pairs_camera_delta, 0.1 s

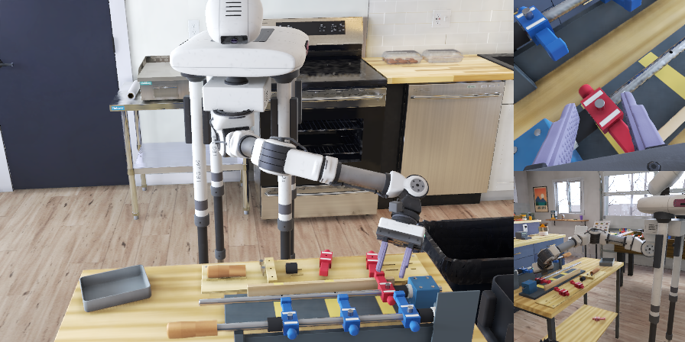R 328 241 1332, -35 87 -36, -90 -20 38, 45. Base. Camera 1670, -2 -92 -39

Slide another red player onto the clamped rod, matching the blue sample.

position x=+2 y=-5 z=+10 rotation rx=+4.4 ry=-14.5 rz=-5.7 | base forward=+0 left=+0 turn_left=+0.0
